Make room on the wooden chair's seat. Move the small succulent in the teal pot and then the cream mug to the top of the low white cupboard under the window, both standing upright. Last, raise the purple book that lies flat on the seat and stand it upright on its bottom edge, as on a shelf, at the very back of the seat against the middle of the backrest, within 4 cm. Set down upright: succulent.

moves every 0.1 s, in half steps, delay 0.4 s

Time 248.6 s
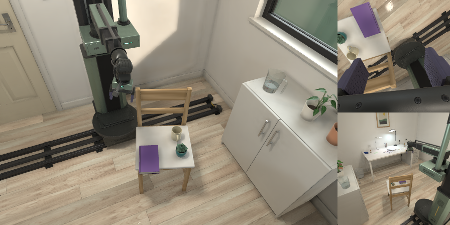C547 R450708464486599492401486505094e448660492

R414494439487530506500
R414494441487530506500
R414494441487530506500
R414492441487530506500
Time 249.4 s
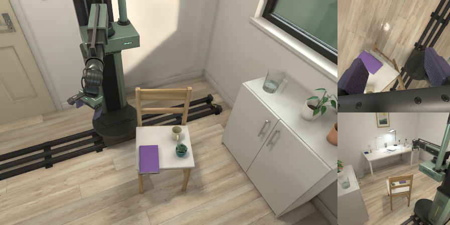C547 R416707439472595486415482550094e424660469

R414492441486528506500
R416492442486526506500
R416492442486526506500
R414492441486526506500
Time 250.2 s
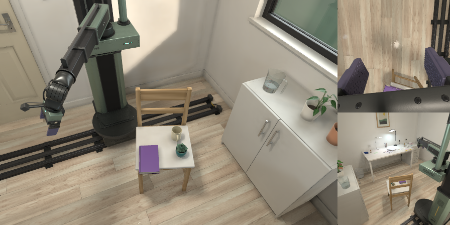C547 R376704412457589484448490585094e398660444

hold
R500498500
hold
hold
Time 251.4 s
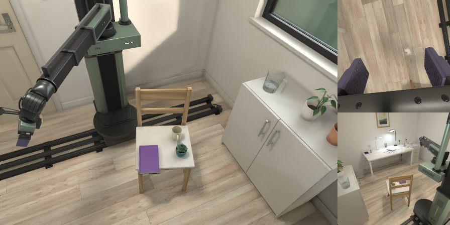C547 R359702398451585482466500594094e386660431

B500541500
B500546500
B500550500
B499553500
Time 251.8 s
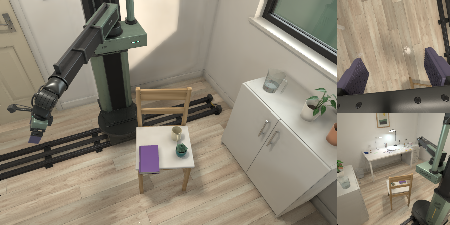C547 R368702402451585482466500594094e397660436

B499557500
B500560500
B500563500
B500565500
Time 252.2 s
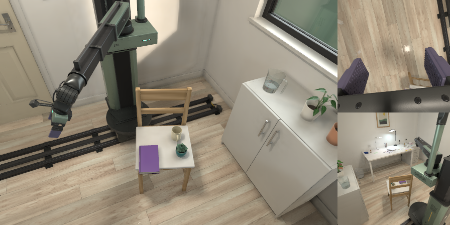C547 R389702411451585482466500594094e416660444

B500567500
B500569500
B500571500
B500573500
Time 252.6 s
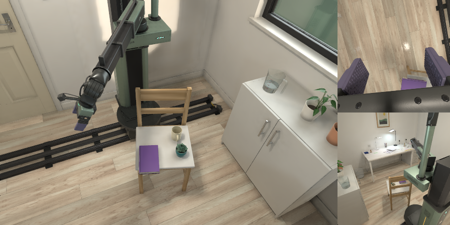C547 R413702422451585482466500594094e440660455

B500573500
B500573500
B499573500
B499573500
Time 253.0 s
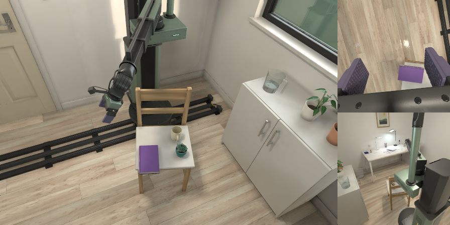C547 R437702432451585482466500594094e468660467

B500572500
B500570500
B500569500
B500568500
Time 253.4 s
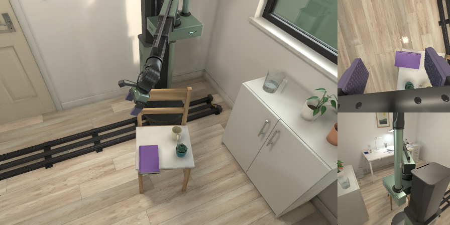C547 R471702447451585482466500594094e498660481

B500566500
B500563500
B500560500
B500557500
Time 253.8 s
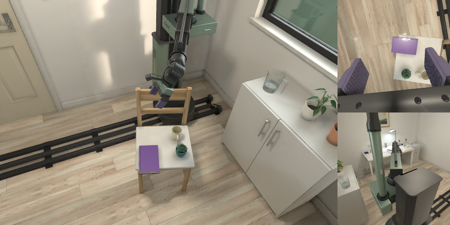C547 R499702460451585482466500594094e527660493

B500553500
B500550500
B500546500
B500542500
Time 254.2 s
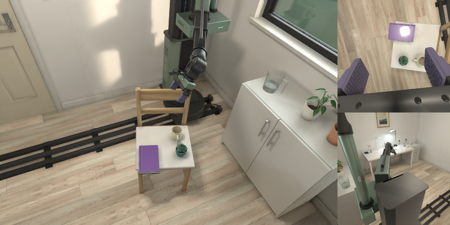C547 R525702471451585482466500594094e553660505

B499537500
B499533500
B501528500
B501523500
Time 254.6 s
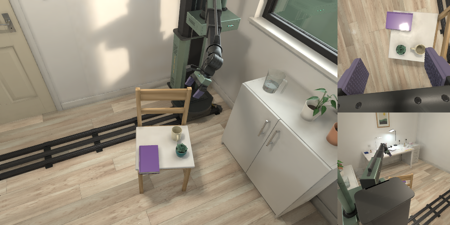C547 R544702479451585482466500594094e573660514

B499518500
B499513500
B500507500
hold
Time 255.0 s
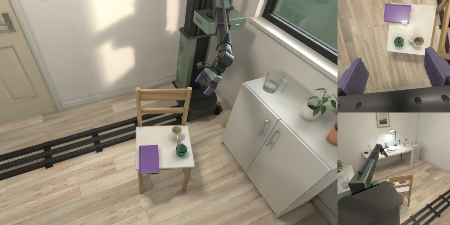C547 R560702487451585482466500594094e587660520

hold
hold
hold
hold
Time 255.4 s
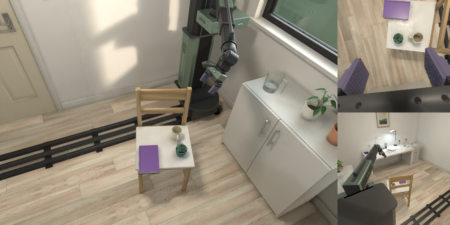C547 R565702489451585482466500594094e592660523

hold
R500504500
R500510500e500510500
R500516500e500516500
R500524500e500524500
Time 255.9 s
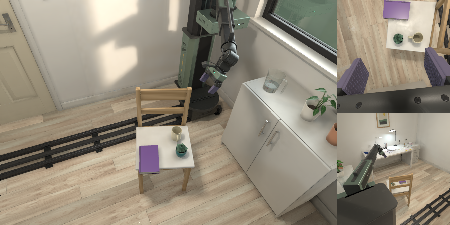C547 R565702489451585482466500594094e592660522

R500530500e500530500
R500536500e500536500
R500542500e498540499
R500548500e498542499
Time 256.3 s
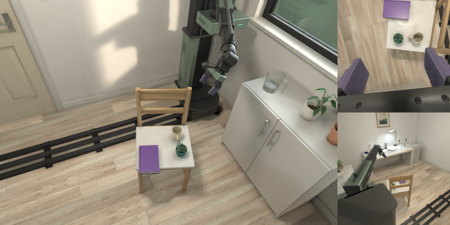C547 R565704489451585482466500594094e592662523

R500552500e496544499
R500554500e496542499
R500556500e496542499
R500552500e498542499
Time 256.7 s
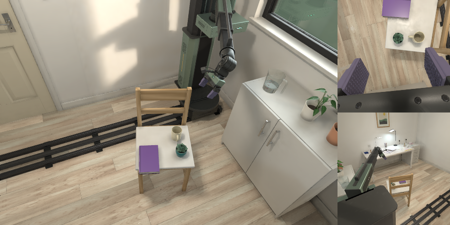C547 R565712489451585482466500594094e592670523

R500552500e498542499
R500552500e500542500
R500554500e498542499
R500554500e498542499
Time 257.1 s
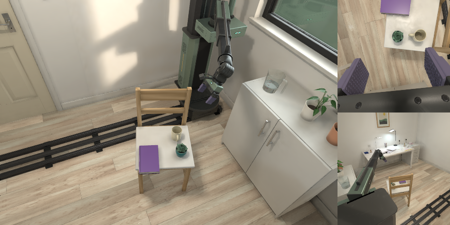C547 R565722489452586483466500594094e591680522

R500554500e498542499
R500554500e498544499
R500554500e498542499
R500554500e498542499
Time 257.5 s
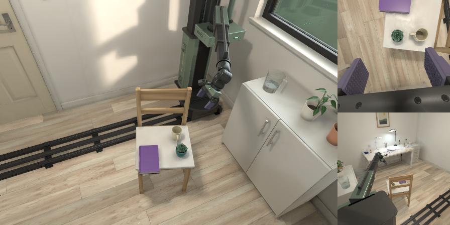C547 R565731489452586483466500594094e591690522

R500552500e500542500
R500552500e500542500
R500554500e500544500
R500554500e498542499
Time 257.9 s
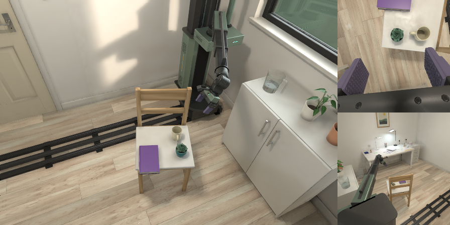C547 R565742489452586483466500594094e591700522

R500554500e498542499
R500552500e500542500
R500552500e500542500
R500552500e500542500
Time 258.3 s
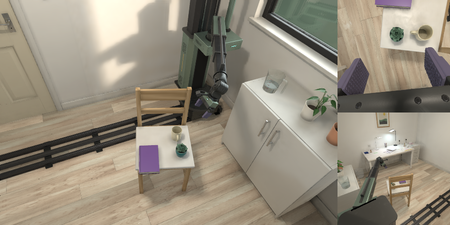C547 R565752489452586483466500594094e591710522

R500552500e500542500
R500554500e498542499
R500554500e498542499
R500552500e500542500
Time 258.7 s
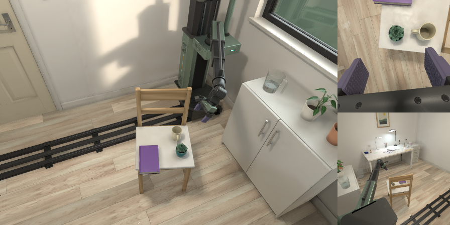C547 R565761489452586483466500594094e591720522

R500552500e500544500
R500552500e500542500
R500552500e500542500
R500554500e500544500
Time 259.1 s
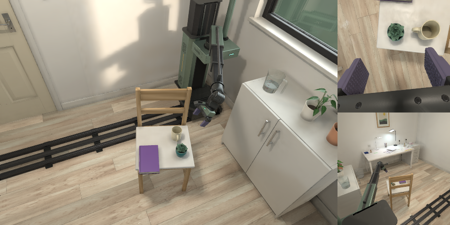C547 R565771489452586483466500594094e591730522

R500552500e500542500
R500552500e500542500
R502552501e500544500
R500550500e500542500
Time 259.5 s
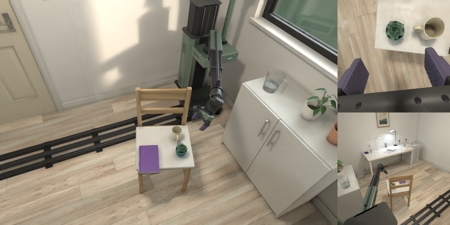C547 R565782489452586483466500594094e591740522

R500546500e502542501
R500538500e504540501
R500528500e502530501
R500520500e500520500
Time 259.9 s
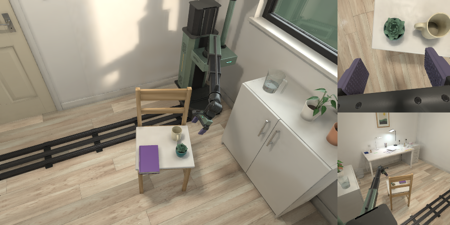C547 R565791489452586483466500594094e592750522

R500512500e500512500
hold
hold
hold
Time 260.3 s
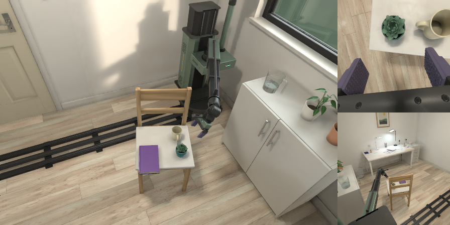C547 R565800489451585482466500594094e592759523

R501506498
R500516500e500516500
R500528500e500528500
R500538500e500536500
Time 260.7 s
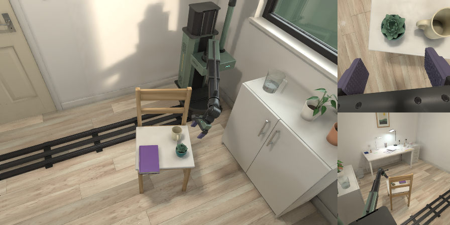C547 R565802489451585482466500594094e592760523

R500548500e498542499
R500558500e494544498
R500556500e496544499
R500554500e498542499
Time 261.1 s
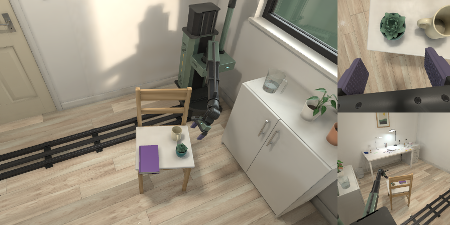C547 R565806489451585482466500594094e592764523

R500552500e500542500
R500552500e500542500
R500554500e500542500
R500554500e498542499
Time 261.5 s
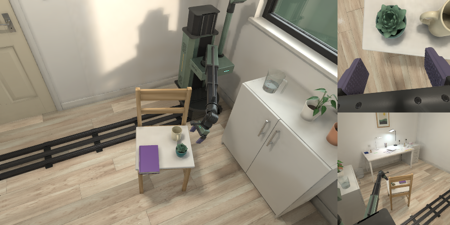C547 R565816489452586483466500594094e591773522

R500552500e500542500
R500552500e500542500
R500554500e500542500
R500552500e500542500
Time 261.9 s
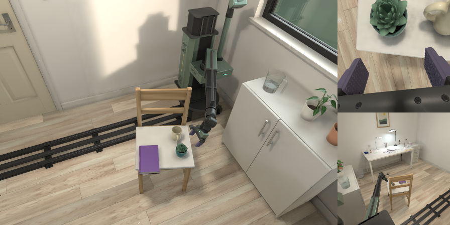C547 R565827489452586483466500594094e591783522

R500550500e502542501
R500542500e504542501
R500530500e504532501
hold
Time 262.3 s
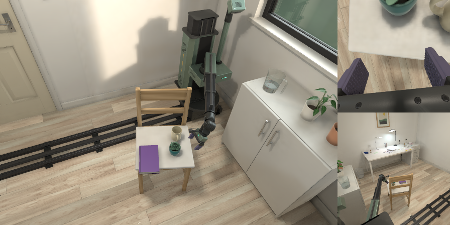C547 R565837489452586483466500594094e591793522

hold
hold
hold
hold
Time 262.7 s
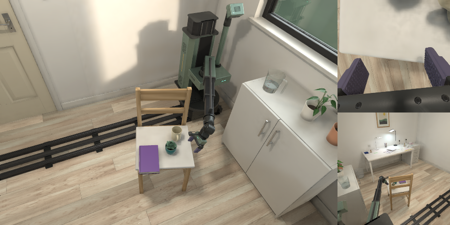C547 R565844489451585482466500594094e592803522

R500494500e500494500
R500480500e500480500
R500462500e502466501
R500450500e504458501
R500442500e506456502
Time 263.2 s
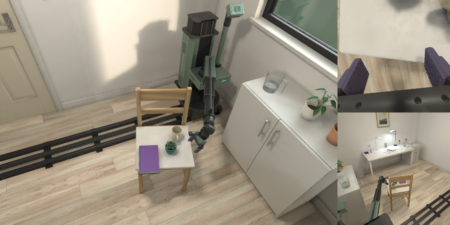C547 R565844489451585482466500594094e592803522

R500444500e506456502
R500448500e502458501
R500450500e500458500
R500458500e496458499
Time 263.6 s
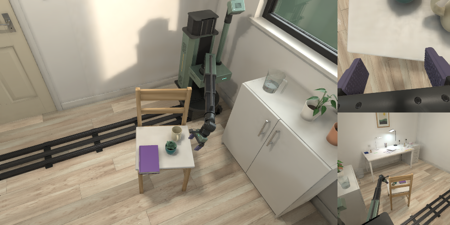C547 R565836489450585482466500594094e592796523

R500476500e496472499
hold
hold
hold
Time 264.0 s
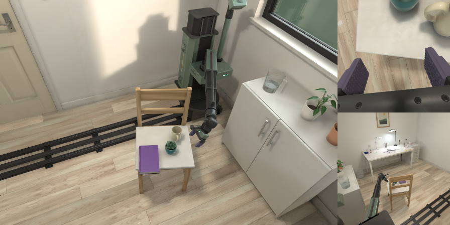C547 R565826489450585482466500594094e593786523

hold
R539510523502492488500
R575518549505482477500
R582518566504478474500
R571516573505476472500
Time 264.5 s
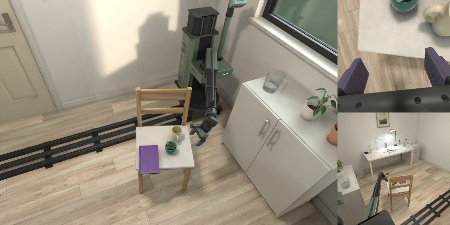C547 R565824489451585482466500594094e592782523

R558514582505476472500
R547512591502474473500
R532508598501474477500
R518504600500476479500
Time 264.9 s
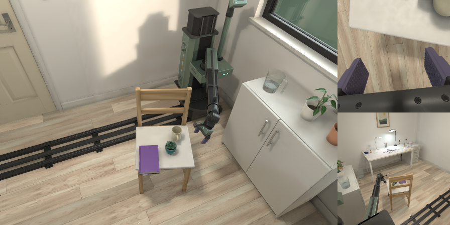C547 R577827498465591480456503590094e597782533

R504502600498476480500
R492500603495476484500
R482498601494478487500
R475496599494480492500
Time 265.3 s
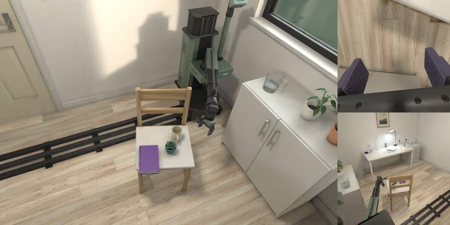C547 R588829518486596477441511580094e597782554

R469496597492480493500
R464494593490480497500
R458494592490482499500
R455494588489482501500
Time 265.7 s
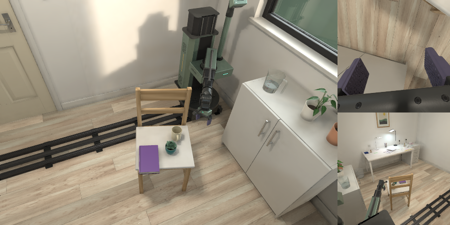C547 R587829537501596473431520569094e590782578

R449494587490484505500
R444494583489484509500
R434494574488484511500
R424494562489484513500
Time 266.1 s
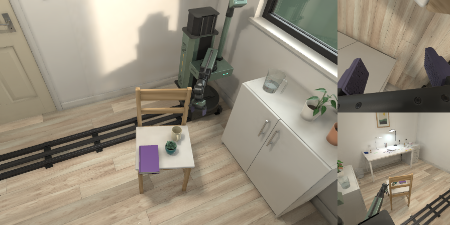C547 R580828558510594467422528556094e582782601

R414496552491484516500
R409496549492486518500
R408496550493486521500
R411498555495486522500
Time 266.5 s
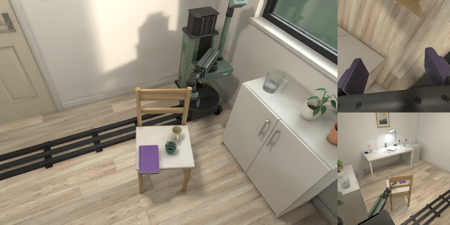C547 R566826579511590458413529541094e573782621

R416498559498486520500
R417498564500486521500
R415500561500486521500
R420500554500486519500
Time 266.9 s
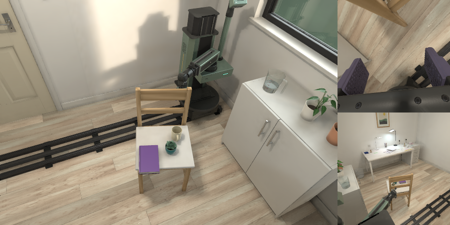C547 R549825589506588453407522529094e561782632

R450500532502492513500
hold
hold
R498502499
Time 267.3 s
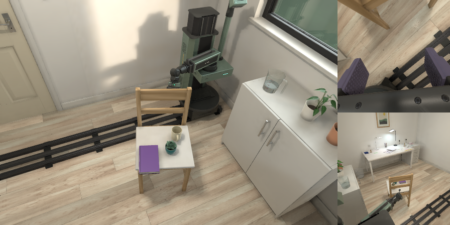C547 R529824604497587450401506516094e550782643

hold
B500497500
B500493500
B500489500
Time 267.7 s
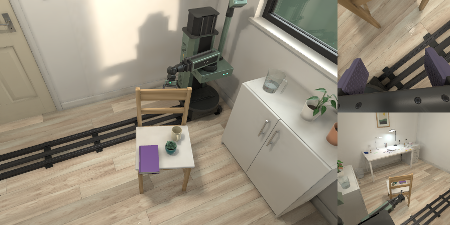C547 R522824608494587451401500512094e546782646

B500485500
B501481500
B501476500
B499472500
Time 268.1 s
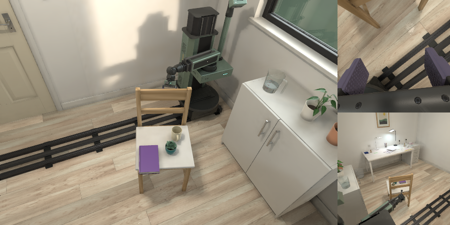C547 R521825607494587451401500512094e545782645

B499468500
B501464500
B501459500
B500456500
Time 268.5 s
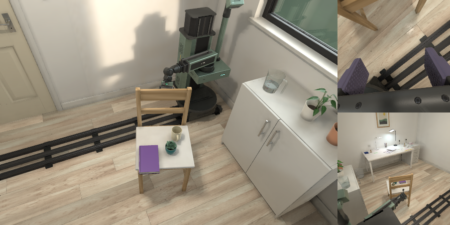C547 R514824604494587451401500512094e537782641

B500453500
B500450500
B500446500
B500443500
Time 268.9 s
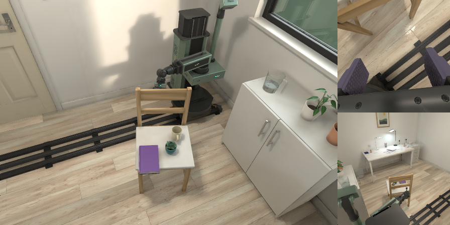C547 R501825598494587451401500512094e523782635

B500440500
B500438500
B500436500
B501434500
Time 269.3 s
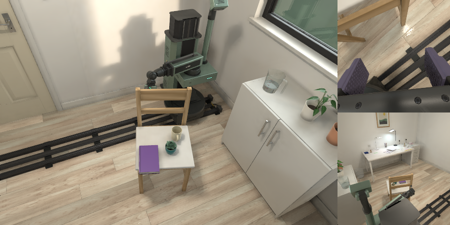C547 R479824589494587451401500512094e502782626

B501431500
B500430500
B500429500
B500428499
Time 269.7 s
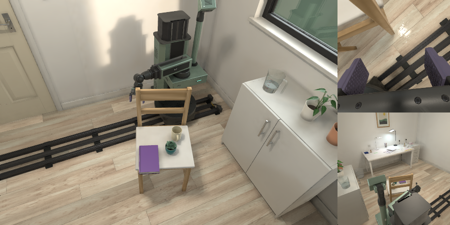C547 R453824578494587451401500512094e477782615

B500426499
B500426500
B500426500
B501426500
